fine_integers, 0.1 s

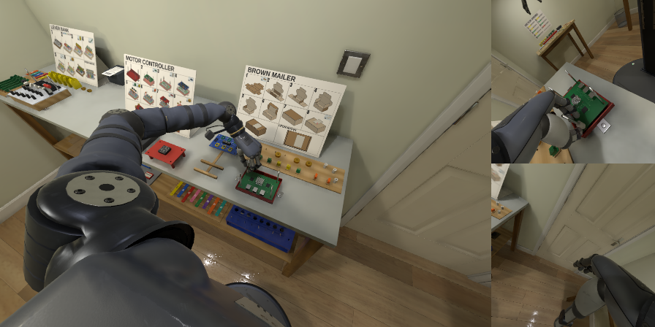R 358 -452 331, 0 0 -100, 100 0 0, 96, tips 15 -12 123, 21 106 124, 4 106 125, -13 107 122, -28 104 102. L 478 324 51, 0 -6 -100, 3 100 -6, 17, tips 15 -31 124, 23 -63 126, 6 -63 125, -10 -41 65, -21 -39 59. Base. Head 38 50. Camera 111 48 622, 50 40 -77, 62 -78 0
35768,-45157,33107,-22204,-22211,2,9600,1493,-1196,12309,2112,10564,12424,394,10617,12530,-1255,10667,12163,-2816,10435,10223,47760,32359,5075,-517,-31379,1018,1689,1547,-3128,12428,2340,-6325,12560,633,-6310,12491,-960,-4070,6544,-2115,-3896,5934,0,0,0,6698,8801

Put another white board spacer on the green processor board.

35746,-45197,33096,-22205,-22212,-4,9600,1493,-1192,12310,2112,10562,12425,393,10616,12531,-1256,10666,12164,-2816,10434,10224,47770,32358,9463,-536,-31378,1026,1747,1555,-3145,12429,2337,-6326,12558,629,-6374,12495,-963,-4077,6515,-2091,-3903,5899,0,1,4,6670,8802
